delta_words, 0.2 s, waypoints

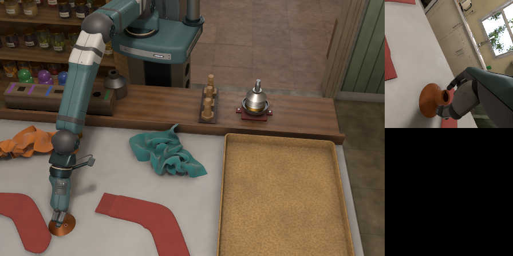R -399 1114 757, -30 95 -3, 11 0 -99, 29, tips 15 16 125, 15 77 125, 6 43 74. Base. Camera 1163, 0 70 72, 100 0 0

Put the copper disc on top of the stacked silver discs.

R up 1 cw 14 tipright 10 open 1t500499500i500500500m500500499 B500500500
